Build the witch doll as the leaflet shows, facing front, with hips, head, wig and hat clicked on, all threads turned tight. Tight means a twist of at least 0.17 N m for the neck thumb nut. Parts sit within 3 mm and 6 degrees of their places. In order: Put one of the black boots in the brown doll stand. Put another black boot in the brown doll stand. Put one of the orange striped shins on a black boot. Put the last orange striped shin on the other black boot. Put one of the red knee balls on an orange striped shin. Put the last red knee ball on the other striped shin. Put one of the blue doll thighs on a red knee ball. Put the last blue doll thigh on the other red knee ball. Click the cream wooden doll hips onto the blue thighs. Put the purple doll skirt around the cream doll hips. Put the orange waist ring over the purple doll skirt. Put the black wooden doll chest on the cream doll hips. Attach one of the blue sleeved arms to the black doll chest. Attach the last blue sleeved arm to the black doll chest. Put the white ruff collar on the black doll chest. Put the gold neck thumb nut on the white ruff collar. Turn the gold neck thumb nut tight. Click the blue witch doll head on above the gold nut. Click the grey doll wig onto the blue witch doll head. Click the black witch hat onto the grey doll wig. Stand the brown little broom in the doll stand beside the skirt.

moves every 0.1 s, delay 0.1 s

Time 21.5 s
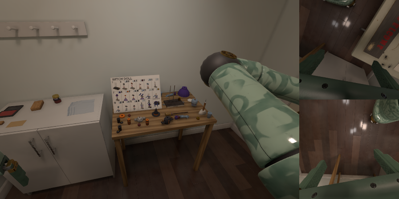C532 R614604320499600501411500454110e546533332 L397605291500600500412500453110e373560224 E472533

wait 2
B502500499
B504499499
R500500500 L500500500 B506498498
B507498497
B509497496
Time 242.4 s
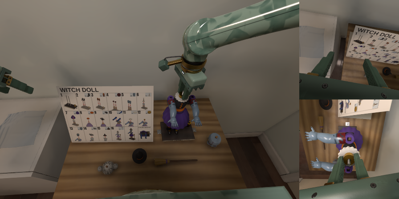C552 R531598327500600500470500595023e590510300 L395581320502594534600500496068e362545239 E497552

R499500500500499500511
R499499500
R499498500
R500498500500496500500
R501499499500478500500
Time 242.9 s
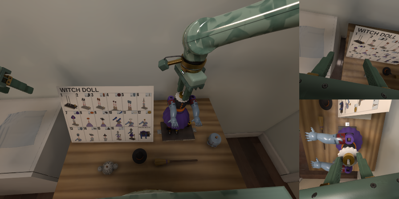C552 R530597327500600500469500595034e590510300 L395581320502594534600500496068e362545238 E497552

R501500499500458500500
R500500500500448500500
R500500500500446500500
R500500500500446500500
R501500499500446500500
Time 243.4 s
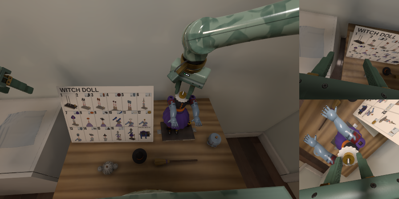C552 R530597327500600500411500545034e593517300 L395581320502594534600500496068e362545238 E497552

R501500500500446500500
R501500500500446500500
R500500500500446500500
R500500499500446500500
R500500499500446500500
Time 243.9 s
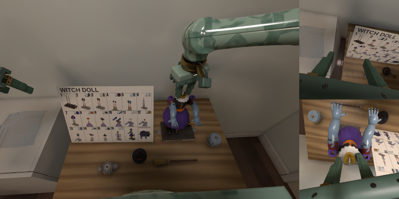C552 R531597328500600500413500451034e597525301 L395581320502594534600500496068e362545238 E497552

R500500499500446500500
R500500499500446500500
R500500500500446500500
R500500500500446500500
R501500499500450500500
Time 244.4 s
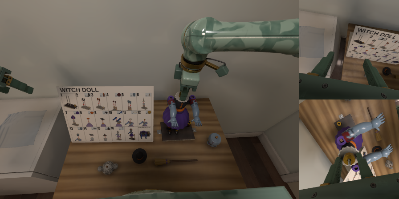C552 R530597328500600500492500400034e598533302 L395581320502594534600500496068e362545238 E497552

R501500499500467500500
R500499499501487500466
hold
hold
hold
hold
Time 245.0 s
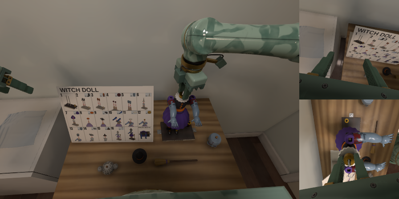C552 R531597327500600500531500405023e599536301 L395581320502594534600500496068e362545238 E497552

hold
R500501499500519501500
R500502500500539500500
R500502500500548500500
R500502500500548500500
R500502500500548500500
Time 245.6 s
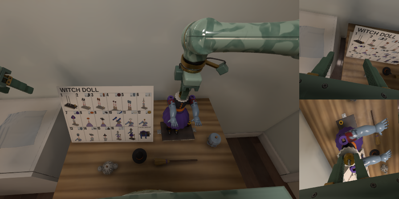C552 R531597328500600500487500401023e598533302 L395581320502594534600500496068e362545239 E497552

R500502500500549500500
R500502500500549500500
R500502501500548500500
R500502501500548500500
R500502501500549500500
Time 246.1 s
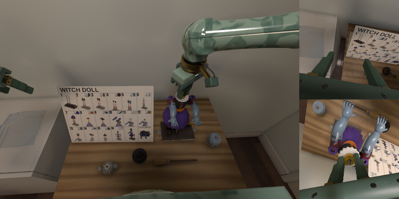C552 R531597327500600500416500446023e597527302 L395581320502594534600500496068e362545239 E497552

R500502501500549500500
R500501501500546500500
R500501501500536500500
R500500500500491500500
hold
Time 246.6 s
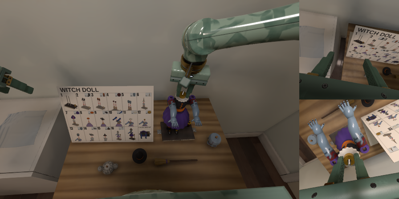C552 R530597327500600500403500523023e595520301 L395581320502594534600500496068e362545239 E497552

hold
hold
hold
R500501501500504500500
R500501501500509500500
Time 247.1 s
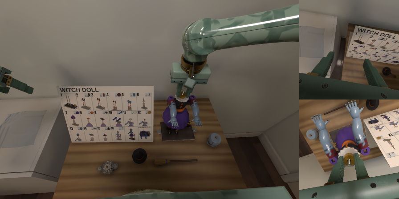C552 R530597327500600500400500504023e595522301 L395581320502594534600500496068e362545239 E497552

R500502501500513500500
R500502501500512500500
R500502501500508500500
hold
hold
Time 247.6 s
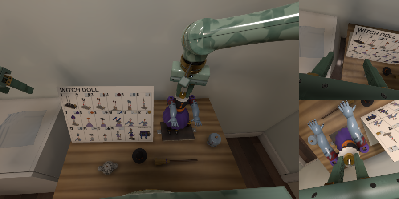C552 R530597327500600500402500520023e595521301 L395581320502594534600500496068e362545239 E497552

R500501501
R500501501500500500511
R500500501
hold
hold
hold
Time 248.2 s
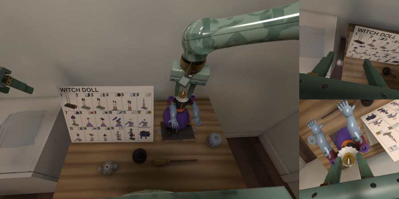C552 R530597327500600500402500520034e595521301 L395581320502594534600500496068e362545238 E497552

hold
hold
R500487500
R503474499500500500506
R514466495500498500500
R528468489500496500515
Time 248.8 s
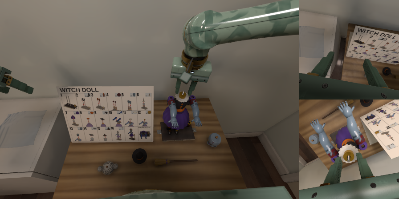C552 R530594327500600500402500520034e595518300 L395581320502594534600500496068e362545238 E497552

R543482484500494500500
R553500481500492500508
R553521482499492500500
R546536483499493500505
R536548486499494499500
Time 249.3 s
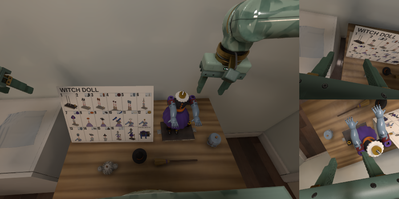C552 R552587320500600501400499509059e615519285 L395581320502594534600500496068e362545239 E497552

R528555489500495499504
R524558491500496499500
R524558491500497499504
R524558491500497500500
R523557491501497500504
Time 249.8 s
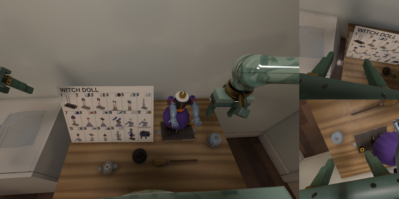C552 R567615315500600500400500500072e625536278 L395581320502594534600500496068e362545238 E497552

R523555491501496500500
R521551492500497500500
R517540494500497500500
R511528496e498507502
R506514498e499503501
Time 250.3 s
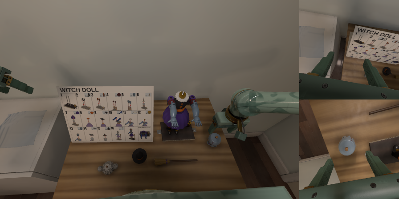C552 R577641311500600499400500495076e626547275 L395581320502594534600500496068e362545238 E497552

R502504499
hold
hold
R499510499500499499500
R498522499500498499500
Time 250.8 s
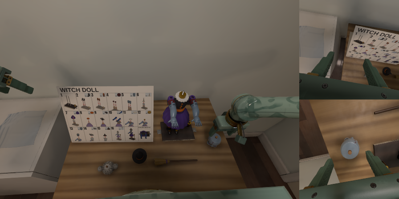C552 R579646311500600500400500494076e626548275 L395581320502594534600500496068e362545238 E497552

R498529499500497500500
R499529499
R500526499501499500500
R500520499501499500500
R500511500
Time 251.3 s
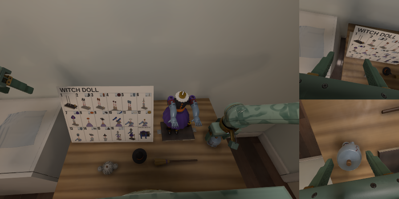C552 R578660310500600500400500491076e622555279 L395581320502594534600500496068e362545238 E497552

hold
hold
R500499499500500500460
R500500500500500500460
R500500500500500500460
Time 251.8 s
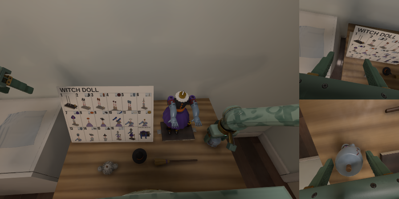C552 R578663310500600500400500490065e621557280 L395581320502594534600500496068e362545238 E497552

R500500500500500500490
R500500500500500500490
R500500500500500500490
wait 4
R499486501
R497470503e510490490
R492454509500498500500e509483493
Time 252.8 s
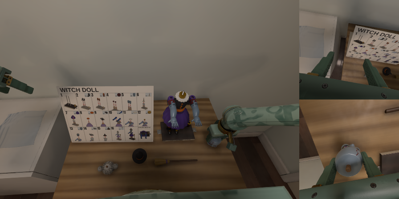C552 R578663310500600500400500490055e621556279 L395581320502594534600500496068e362545238 E497552

R486446514500496500500
R480441521500495500500
R478439524499495500500
R477439524499495500500
R477438524500494501500
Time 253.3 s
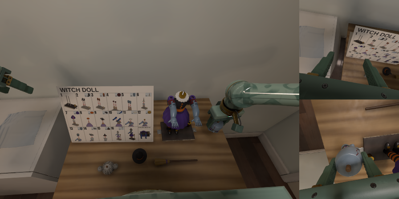C552 R571633318500600500401500484055e623545279 L395581320502594534600500496068e362545238 E497552

R477439524500494500500e485470517
R477439524499494500500
R477439524500494500500
R475442522500494500500
R467446518500491500500
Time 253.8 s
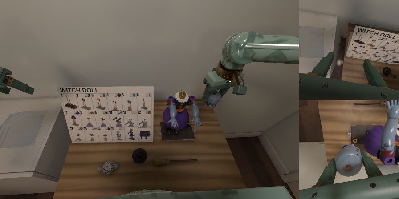C552 R560602331500600500404500473055e616531287 L395582320502594534600500496068e362545239 E497552

R457452513500488501500
R448466503500486501500
R444479496500485500500
R452491492500487500500
R465496493500490501500
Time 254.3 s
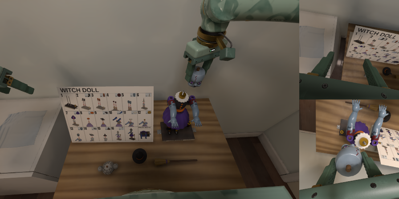C552 R540582336500600500410500456055e599519298 L395582320502594534600500496068e362545238 E497552

R482500495
R495500498501498501500
hold
R501499499500500500500
hold
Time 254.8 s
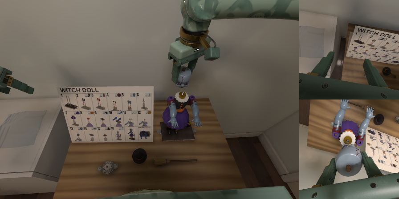C552 R527581333500600500417500445055e593519301 L395582320502594534600500496068e362545238 E497552

hold
R504499492501500499500
R508499485502501499500
R508500484
R506502488
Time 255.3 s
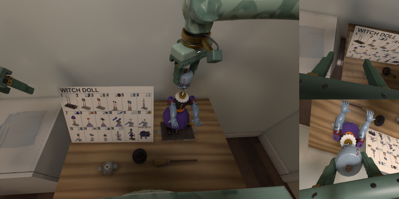C552 R529580330501600502416501445055e595518300 L395582320502594534600500496068e362545238 E497552

R503504493500500499500
R501506497
R500507499
R500507499
hold
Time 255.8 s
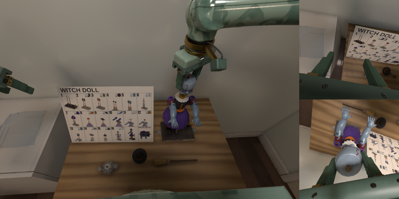C552 R531583327502600502416502446055e597519299 L395582320502594534600500496068e362545238 E497552

R500501500
hold
hold
R501506500
R501511500
R501513499
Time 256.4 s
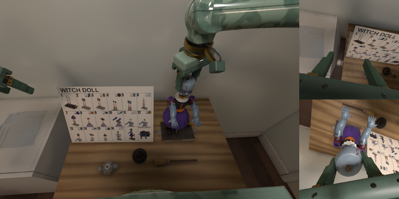C552 R530585327501600502416502446055e597519300 L395582320502594534600500496068e362545239 E497552

R501510499
R501508500499500500500
hold
hold
hold
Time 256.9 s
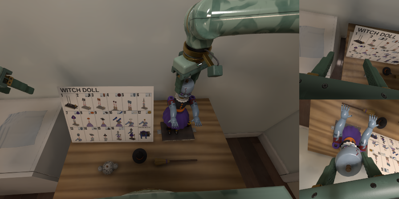C552 R530587327501600502416502446055e597521300 L395582320502594534600500496068e362545239 E497552

R501502499
R501499499
hold
R501499499501500500500
hold
hold
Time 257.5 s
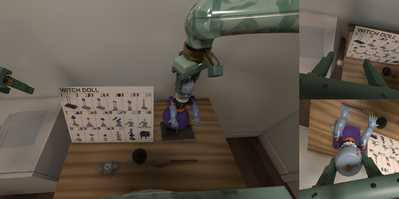C552 R530587327501600502416502446055e597521300 L395582320502594534600500496068e362545238 E497552

R501499499500500499513
R501500499
hold
hold
hold
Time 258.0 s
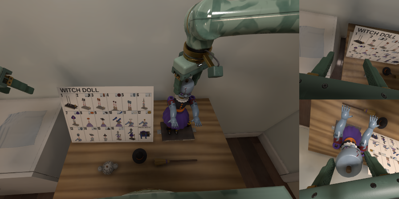C552 R531587327502600502416503446068e597521300 L395582320502594534600500496068e362545238 E497552

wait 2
R500486500 L509511494499504501500
R501472500500499501497 L518523487498509501500
R509461500501491501500 L527536480498514501500
R520460500502481500494 L534545475498517501500
R534473501503469499500 L539550472497518502500
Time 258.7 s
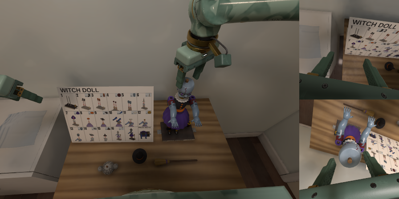C552 R532578327501600503419502441065e599516297 L402591316504595532599501485068e362545237 E497552

R545490502504459498495 L540551472497519502500
R551499503505453497500 L540551473497520501500
R552500502506452496496 L540551472498520500500
R551500501506452495500 L540551471498520500500
R551500501507452494495 L540551471498520500500
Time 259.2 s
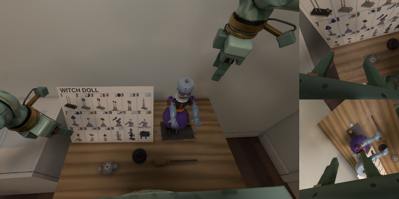C552 R551570328499599510469509405051e617524285 L420615303510596525589502455068e364556239 E497552

R550499502507453493500 L539550473499519500500
R550499502507453492495 L539550473499519499500
R551499502507453491500 L538550473500519499500
R551499502507453490495 L536547475500518499500
R550499502507454489500 L529537480500515499500
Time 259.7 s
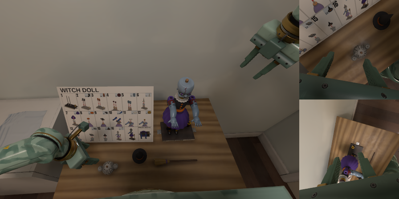C552 R580570329497598522560520422041e631534266 L443645287519597517565500424068e372577241 E497552

R549499502507454488496 L520525486500510499500
R548498502507455487500 L510513492500505500500
R545498502507459488500 L503504497500502500500
R536498501506467490500
R525499501504476492500
